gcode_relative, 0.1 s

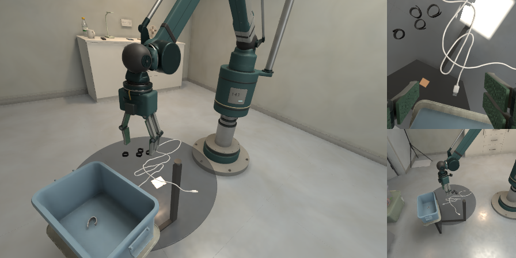R 851 -484 176, 2 -1 -100, 24 97 0, 105. Camera 1387 -291 582, -86 0 -51, -6 99 10

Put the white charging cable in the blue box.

G91 G1 X-13.3 Y4.9 Z-17.9 A0.2 B-0.1 C-1.3 S104.7
